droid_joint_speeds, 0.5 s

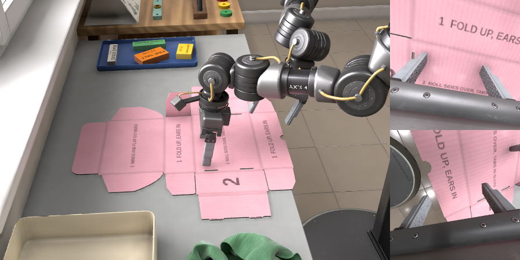R joints 17 16 -71 106 -34 -91 18, 333 -43 41, 39 -2 -92, 92 -6 39, 96. L joints 19 -8 -30 70 6 -83 22, 515 41 16, 15 -1 -99, -7 -100 0, 100. Torso joints 890. Base. Camera 632 1035 775, -8 -81 -58, -99 11 -3

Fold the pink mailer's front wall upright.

[0.09, 0.00, -0.12, -0.11, 0.03, 0.09, 0.09, 0.13, 0.00, 0.00, 0.01, 0.00, 0.00, 0.00, 0.00, 0.09, 0.000, 0.000, 0.000, 0.000]
